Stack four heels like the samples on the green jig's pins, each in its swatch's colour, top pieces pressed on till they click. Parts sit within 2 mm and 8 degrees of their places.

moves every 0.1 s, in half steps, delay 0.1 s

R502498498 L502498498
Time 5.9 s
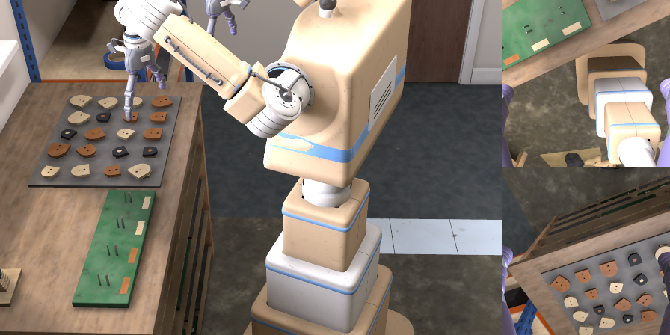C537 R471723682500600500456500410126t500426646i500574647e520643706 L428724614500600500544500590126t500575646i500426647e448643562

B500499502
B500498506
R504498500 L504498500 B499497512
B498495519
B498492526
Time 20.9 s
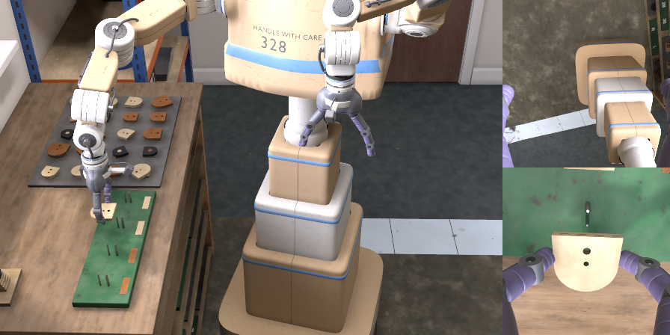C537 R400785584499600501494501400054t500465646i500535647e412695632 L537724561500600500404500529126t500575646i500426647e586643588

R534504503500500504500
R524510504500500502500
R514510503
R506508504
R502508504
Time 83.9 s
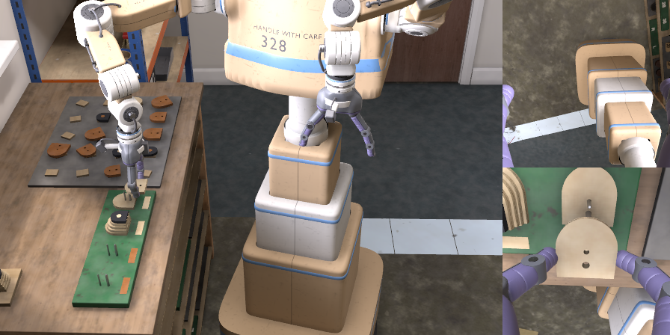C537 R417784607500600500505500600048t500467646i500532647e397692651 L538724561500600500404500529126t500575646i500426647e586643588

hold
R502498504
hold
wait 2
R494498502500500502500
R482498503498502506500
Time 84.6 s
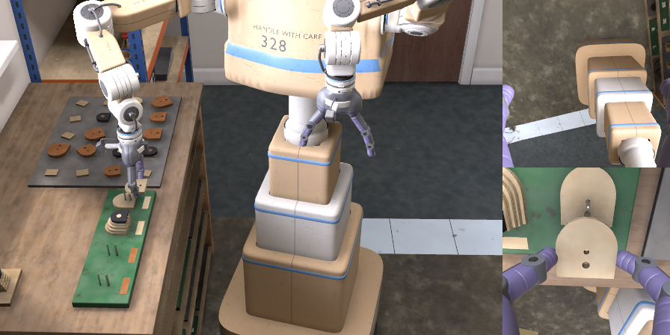C537 R416784608500600500505500600048t500467646i500532647e397692651 L538724561500600500404500529126t500575646i500426647e586644588

R472500504497502508500
R468502504497502510500
R474506504
R484508503498500504500
R494508502
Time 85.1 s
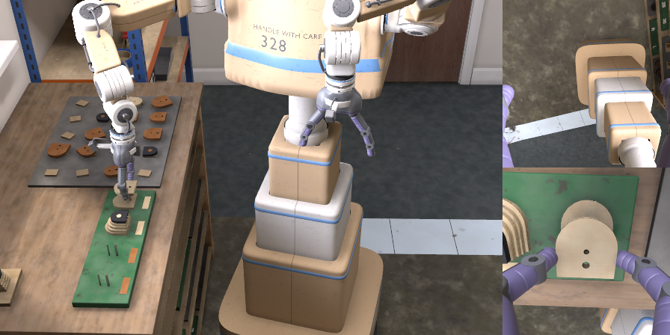C537 R409786608494600498506502600048t500467646i500532647e396692653 L537724561500600500404500529126t500575646i500426647e586644588

R498508502
R502508500
R502508502
R502512502
R502516502
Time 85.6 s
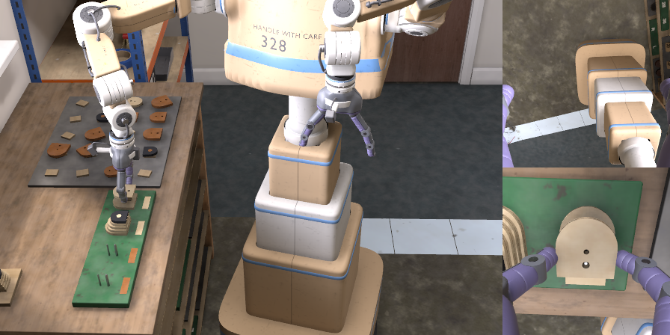C537 R408789608493600498506502600048t500467646i500532647e396694653 L538724561500600500404500529126t500575646i500426647e586644588

R504518502
R504518502t500505499i500494499
R502512502t500502500i500498500
R502504502t500499500i500501500
R502500502t500497500i500503500
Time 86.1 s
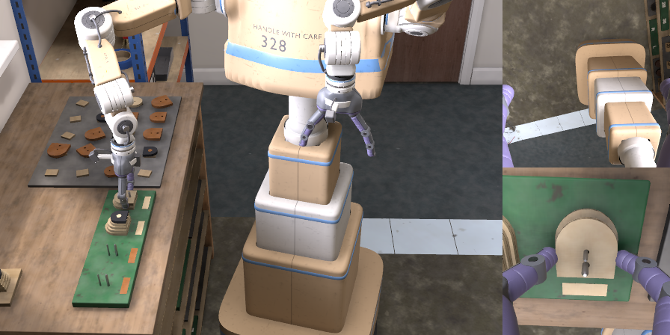C537 R408794608493600498506502600050t500467646i500533647e397696652 L538724561500600500404500529126t500575646i500426647e586644588

Rt500495500i500505500
Ri500504500
hold
R502492502
R502476502
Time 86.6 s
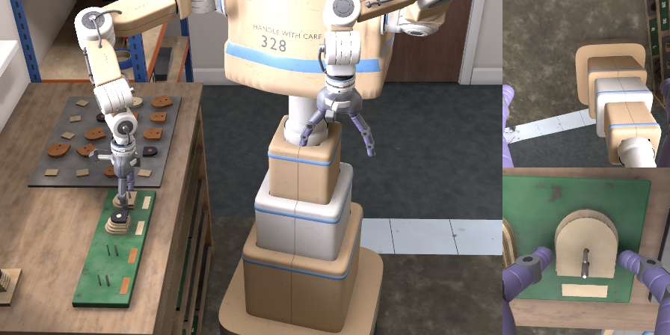C537 R408794608493600498506502600059t500462646i500537647e397697652 L538724561500600500404500529126t500575646i500426647e586644588

R502460506t500501500i500498500
R496450532t500505499i500493499
R487450567502502500500t500501500i500499500
R477466602502504498500
R471484624502504498500t500499500
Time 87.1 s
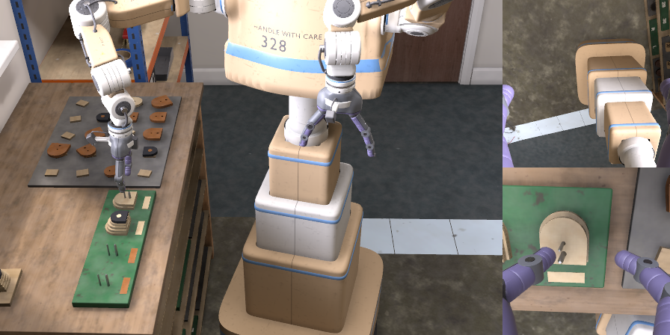C537 R406784618493600498507502600053t500464646i500534646e393692660 L538724561500600500404500529126t500575646i500426647e586644588

R470496633502504498500
R472498632502506498500
R474498630502506498500
R472496632502506498500
R470496633502506498500e535496642
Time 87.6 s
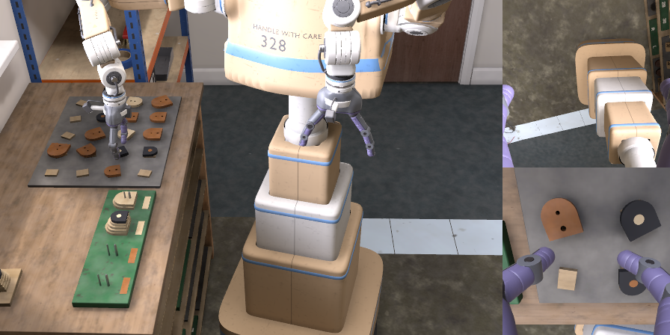C537 R398784652495600499512502599056t500464646i500536647e388691695 L537724561500600500404500529126t500575646i500426647e586644588

R472496632502506498500e548502637
R478498634502506496500
R482498634
R490498635500504500500e582488608
R500496638500506500500e589488594
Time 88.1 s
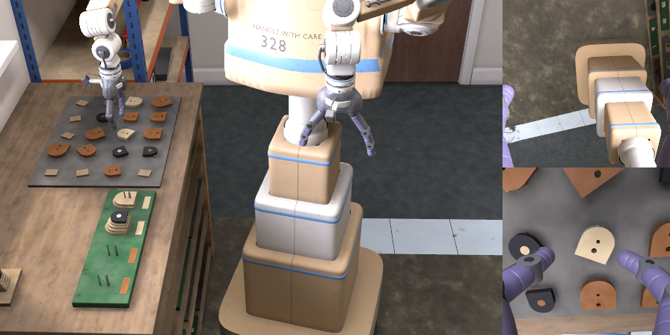C537 R392784684498600500516501599056t500464646i500536647e402690731 L538724561500600500404500529126t500575646i500426647e586644588

R512496635502506498500e592484581
R518498637502506498500e591482565
R517512623e574480545
R514524611500504500500e548468525
R508530580500502500500e517472507
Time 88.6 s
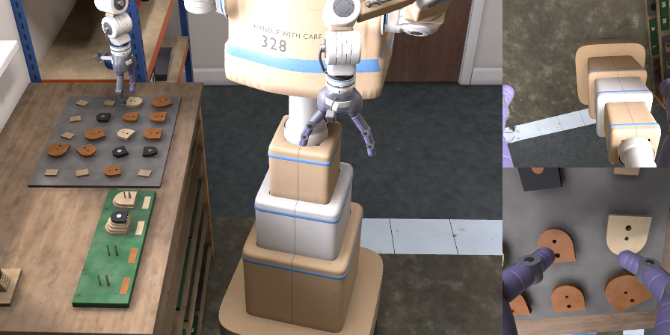C537 R395786722499600500521500598056t500464646i500536647e426685751 L538724561500600500404500529126t500575646i500426647e585644588

R502528548e496488496
R499518520e490496495
Re494498496
hold
hold
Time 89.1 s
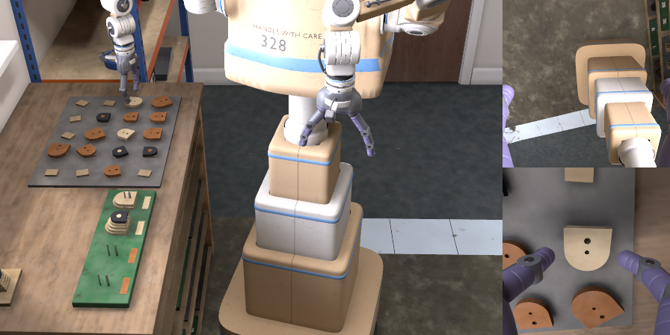C537 R395791731500600500522500598056t500464646i500536647e428681752 L537724561500600500404500529126t500575646i500426647e585644588

hold
hold
hold
R502498500
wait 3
R502508502e487500493
R502520502500498500500e477502488
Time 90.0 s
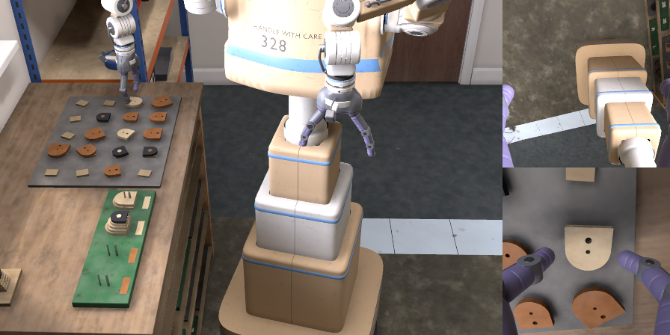C537 R395791730500600500522500598056t500464646i500536647e428681751 L538724561500600500404500529126t500575646i500426647e585644588

R500526502
R500524504t500505500i500495500
R502516504
R502506502t500505500i500495500
Rt500505500i500495500
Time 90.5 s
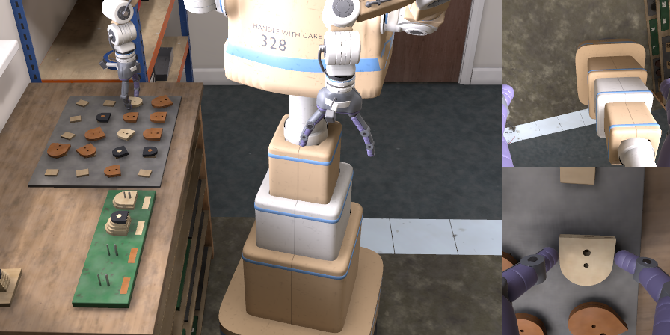C537 R395797731500600500521500598048t500468646i500532647e424684750 L537724561500600500404500529126t500575646i500426647e585644588

Rt500505500i500495500
Rt500501500i500498500
R502494502t500503499i500492498
R502480502t500505499i500490498
R502464498500502500500t500506499
R501442482500512500500t500507499
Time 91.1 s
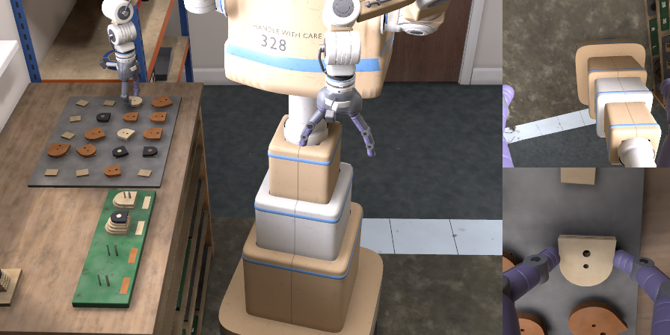C537 R395796731500600500521500598044t500470646i500530647e424683750 L537724561500600500404500529126t500575646i500426647e585644588

R501430462500524500500
R499446432500546500500
R497474408500566500500i500491498e460514477
R494492398500576498500e443532466
R494496398500578500500e437532457
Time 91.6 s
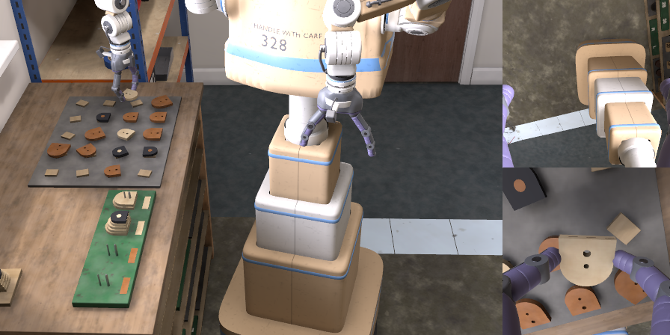C537 R394784720499600500544500590043t500470646i500530647e421677747 L538724561500600500404500529126t500575646i500426647e585644588

R497498402500576500500e436528449
R497498400498576500500e438528444
R498498398498578500500e437530434
R497496400500578500500
R497498402500578500500
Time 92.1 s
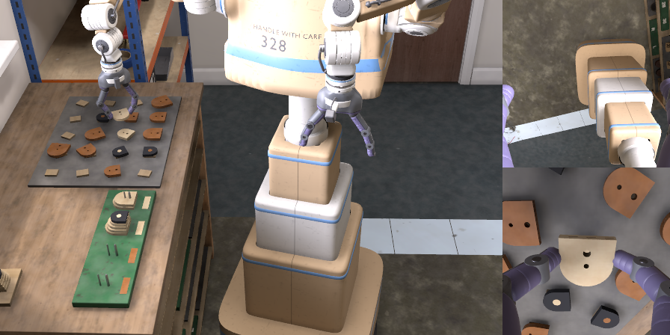C537 R392784690500600500594500534043t500470646i500530647e405685734 L538724561500600500404500529126t500575646i500426647e585644588

R497498402500578500500
R497498400500580500500
R497496400498578500500
R501496400498578500500
R505496401498578500500
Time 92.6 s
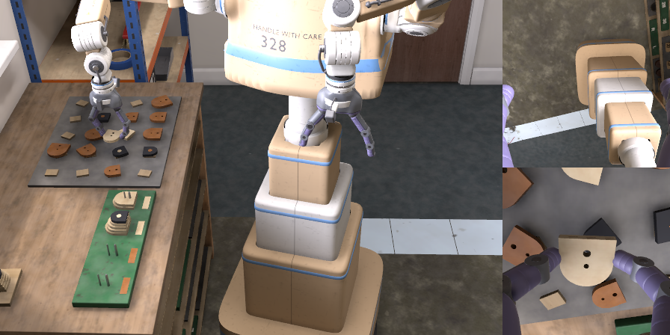C537 R390784664500600500594500465043t500470646i500530647e392690710 L537724561500600500404500529126t500575646i500426647e586644588

R509498401500578500500
R513498403500576500500
R519496402500578500500e496502396
R525496402498578502500e504500397
R529496402498576502500e513508401
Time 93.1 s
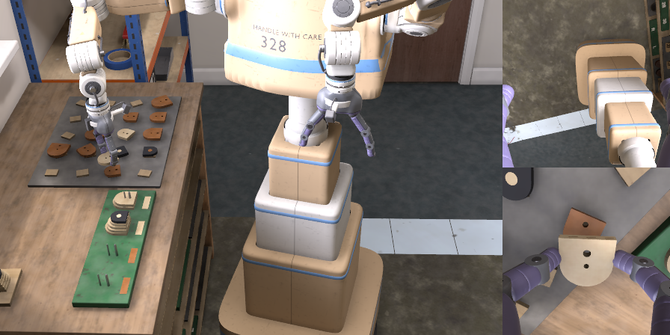C537 R393785637501600501548500412043t500470646i500530647e388692684 L537724561500600500404500529126t500575646i500426647e586644588

R533498405500570500500
R532498415500554500500
R529496428498532500500
R520496450498514500500
R514496469e515496463
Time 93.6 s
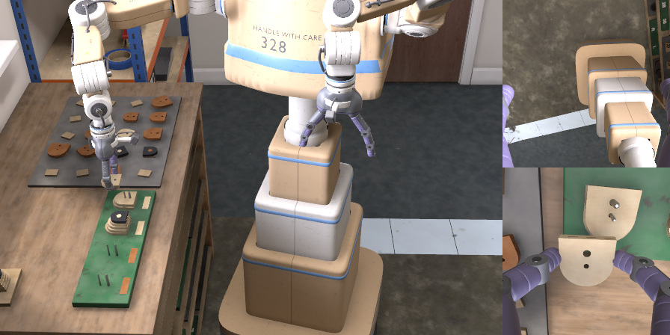C537 R399784614500600501498501400043t500470646i500530647e392694661 L538724561500600500404500529126t500575646i500426647e586644588

R509496485
hold
hold
hold
hold
hold
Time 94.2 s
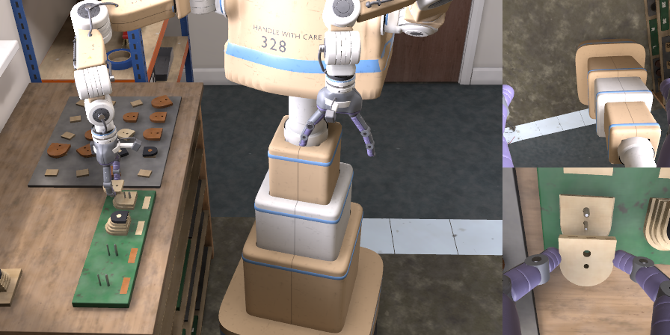C537 R401784608500600500495500400043t500470646i500530647e394694657 L538724561500600500404500529126t500575646i500426647e586644588

R502496504
hold
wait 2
R510498501500502502500
R520498501
R530500500502500504500e510496479
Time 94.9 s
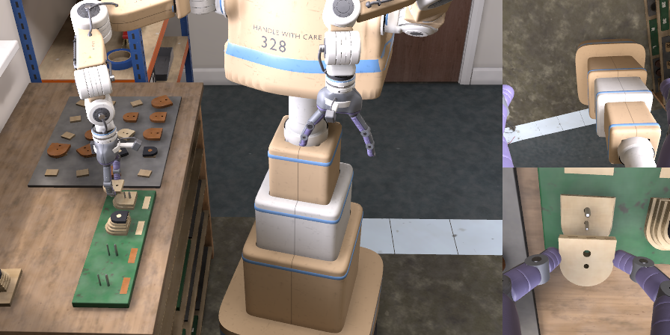C537 R402784608500600500494500400043t500470646i500530647e394694657 L537724561500600500404500529126t500575646i500426647e586644588

R534502501e512492471
R528506500502500502500
R518508503
R508508503
R504508502
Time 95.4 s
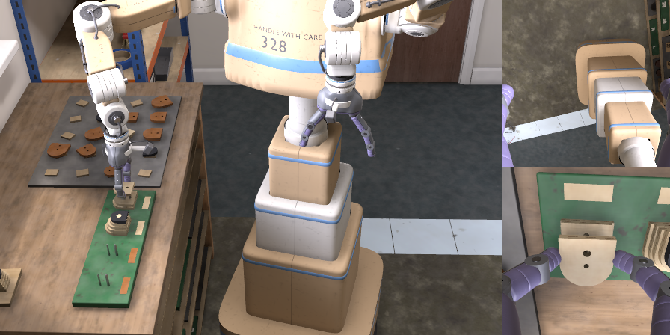C537 R408786608498600502494501400043t500470646i500530647e396693653 L538724561500600500404500529126t500575646i500426647e586644588

R504510502
R504512502
R502514502
R502514502t500504499i500493499
R502510502t500502500i500498500
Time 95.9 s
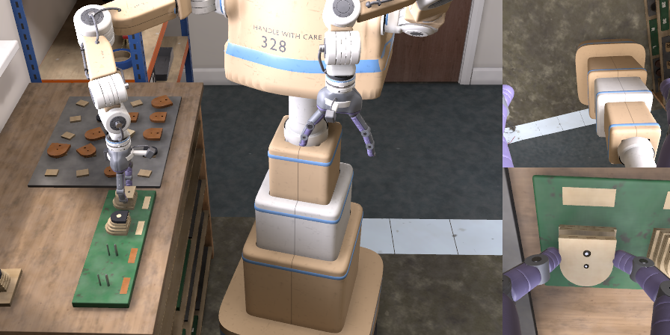C537 R408790608498600502494502400043t500470646i500530647e396695652 L538724561500600500404500529126t500575646i500426647e586644588

R502506502t500499500i500501500
Rt500497500i500503500
Rt500495500i500505500
hold
Ri500502500
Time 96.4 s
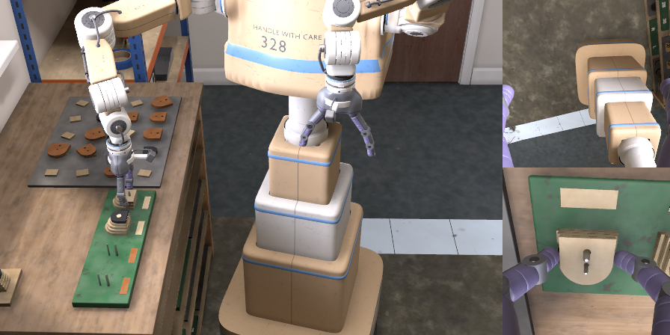C537 R408792608498600502494502400049t500467646i500533647e397697652 L538724561500600500404500529126t500575646i500426647e586644588

R502494502t500500499i500499500
R502478502500500502500t500501500
R503462510
R503456542500506500500
R506462578500512500500
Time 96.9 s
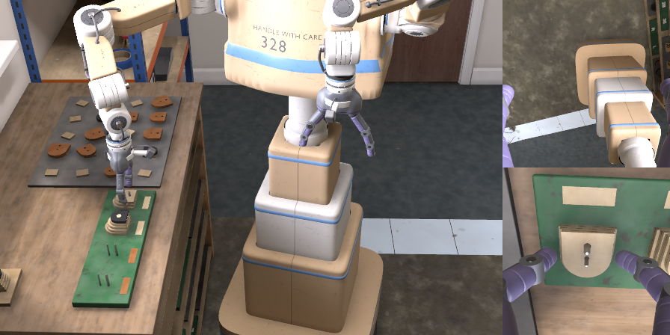C537 R408789609497600502494501400052t500466646i500534647e396695653 L537724561500600500404500529126t500575646i500426647e586644588

R506476610500516498500
R505488628500520498500
R506496632500522498500
R506498636500522498500
R500498634500522498500
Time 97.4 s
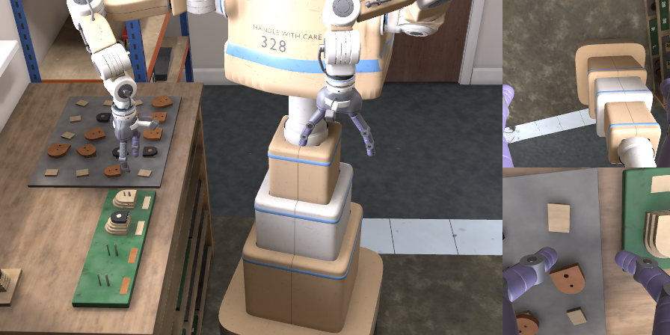C537 R409784636498600500479500402051t500466646i500534647e388693679 L537724561500600500404500529126t500575646i500426647e586644588

R490496635502522500500
R471496626502522500500
R453500620500522498500e545484641 Le494502498
R448510608500520498500e551488621
R453522596500516500500e545494589
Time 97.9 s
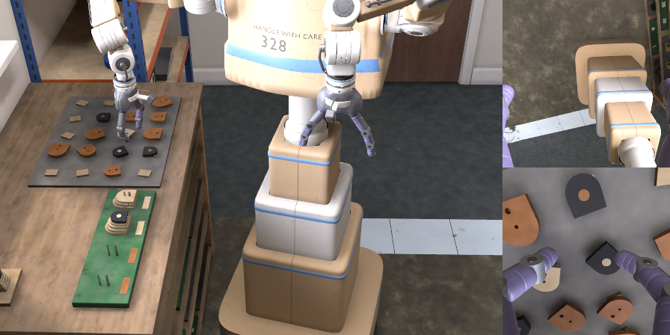C537 R403784670499600500460500408051t500466646i500534647e394689716 L538724561500600500404500529126t500575646i500426647e586644588

R467528569500510502500e528496550
R485528541e514500523
R497518520
hold
R502496502500500500500
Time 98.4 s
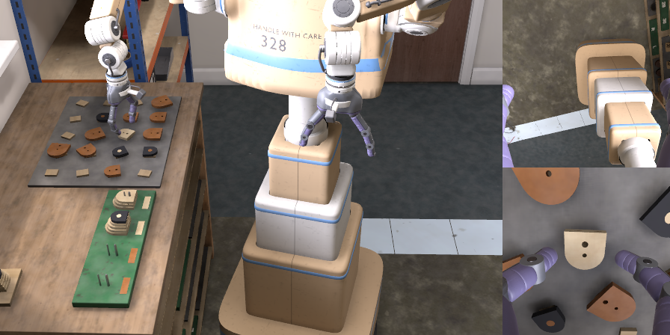C537 R396791686500600500453500412051t500466646i500534647e401688729 L538724561500600500404500529126t500575646i500426647e586644588

R502496500
hold
R502500500
R502510502
R500522502
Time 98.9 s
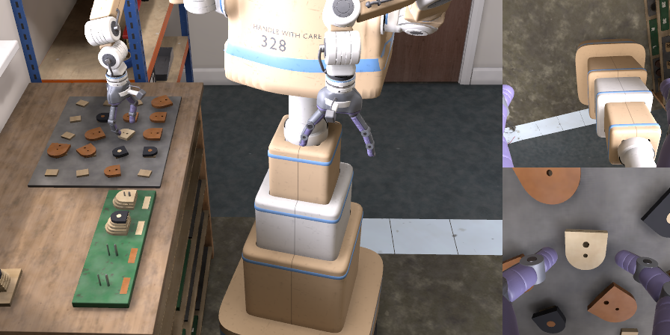C537 R396791686500600500453500412051t500466646i500534647e401688729 L538724561500600500404500529126t500575646i500426647e586644588

R500526502
R502524502t500506500i500494500
R502516502
R502506502t500506500
Rt500506499i500494499
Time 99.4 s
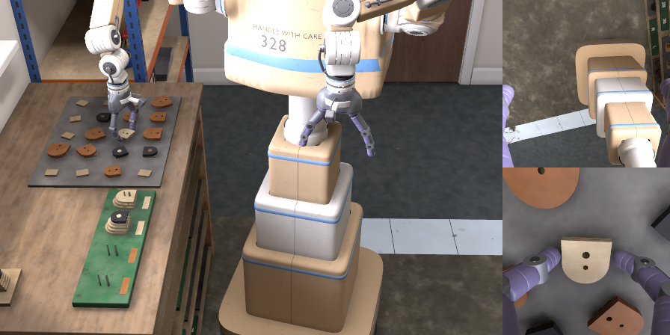C537 R396797686500600500453500412044t500470646i500530647e399689725 L537724561500600500404500529126t500575646i500426647e586644588

Rt500501499i500498499
Rt500504499i500493498
R502494502t500506498i500490497
R502482502
R504464498i500491498
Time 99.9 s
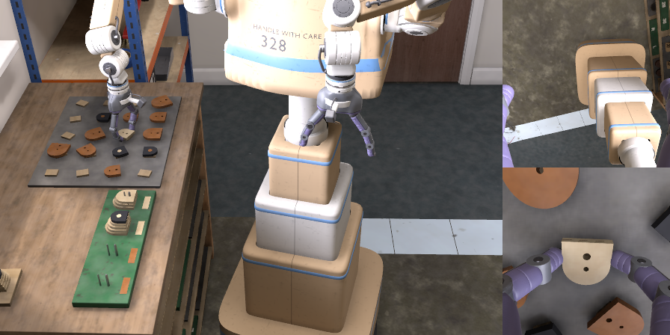C537 R396797686500600500453500412039t500472646i500528646e399689726 L538724561500600500404500529126t500575646i500426647e586644588

R507444483500496500500
R512432467500492500500
R521448432500488500500
R529472398500482500500
R533490377500478500500
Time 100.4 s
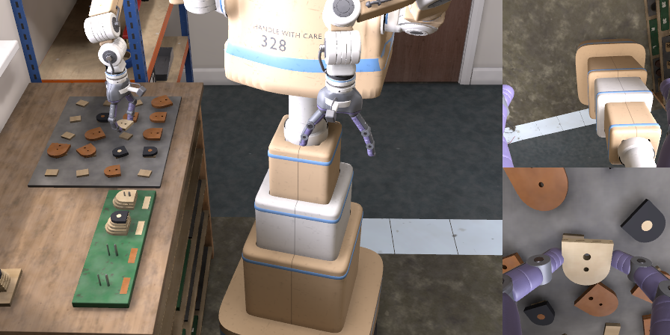C537 R398785678500600500457500410038t500473646i500528646e398688724 L538724561500600500404500529126t500575646i500426647e586644588

R535496373500478500500
R535498379500478500500
R533496381500480500500
R527496376500478500500e498506362
R513498379498478500500e510496371
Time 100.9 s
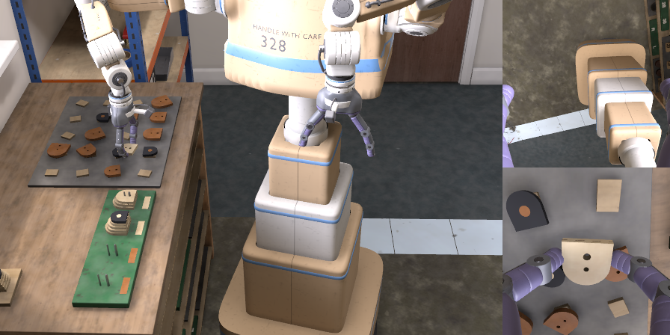C537 R406784645500600500476500403038t500473646i500528646e388692689 L537724561500600500404500529126t500575646i500426647e586644588

R495496376498478500500e518494388
R482496387498482500500
R479496407498486500500
R481496433
R487498457498496502500
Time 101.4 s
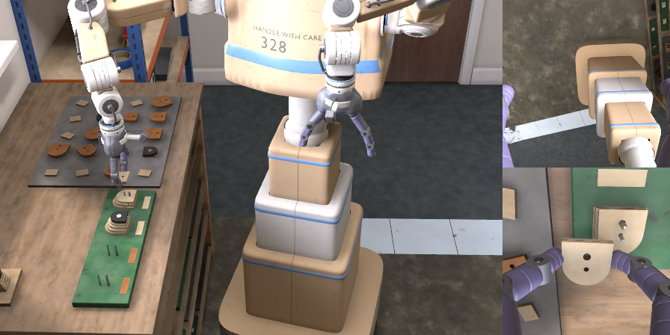C537 R404784617500600500492500400038t500473646i500528646e392692662 L537724561500600500404500529126t500575646i500426647e586644588

R492498473
R497496486
hold
R502496502
hold
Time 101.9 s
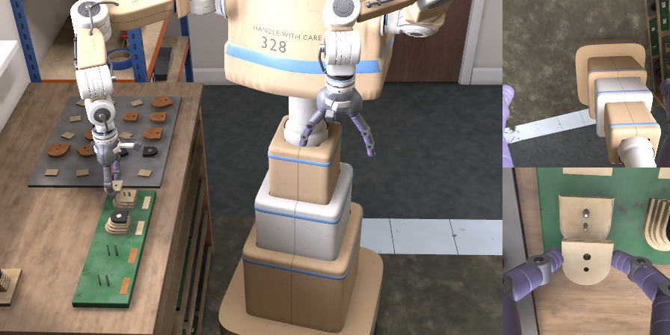C537 R401784608500600500495500400038t500473646i500528646e394692656 L538724561500600500404500529126t500575646i500426647e586644588

hold
R510498503
R520500503500500502500
R530502502502500504500
R536504501
R530506502500500502500
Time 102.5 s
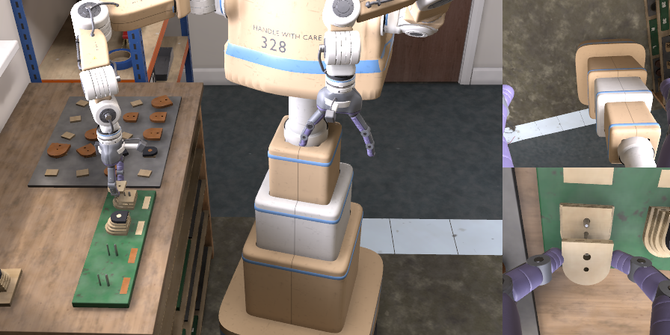C537 R404785608498600500495500400038t500473646i500528646e395693655 L537724561500600500404500529126t500575646i500426647e586644588

R520508503
R510510503
R504508502
R502508502
R502510502t500504499i500493499
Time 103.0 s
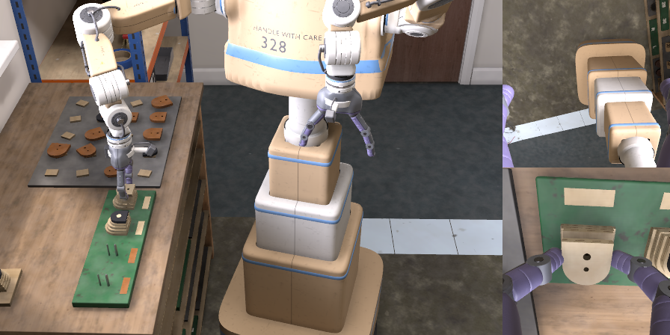C537 R409788608498600501495500400038t500473646i500528646e396695653 L537724561500600500404500529126t500575646i500426647e586644588

R502508502t500501500i500498500
R502504502t500499500i500501500
Rt500497500i500503500
Rt500496500i500504500
hold
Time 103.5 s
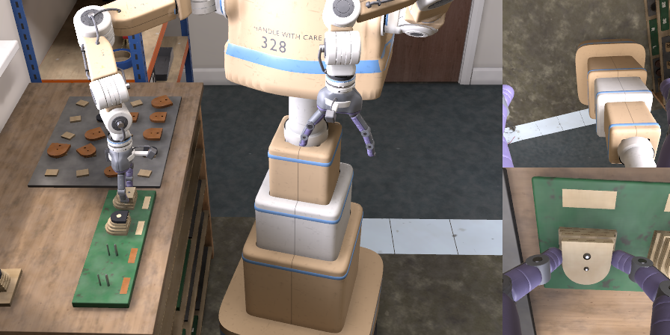C537 R409790608498600501495500400041t500471646i500529647e396696653 L538724561500600500404500529126t500575646i500426647e586644588

hold
R502480504i500499500
R499466510500498500500i500499500
R485464537500490500500
R467472567500482500500
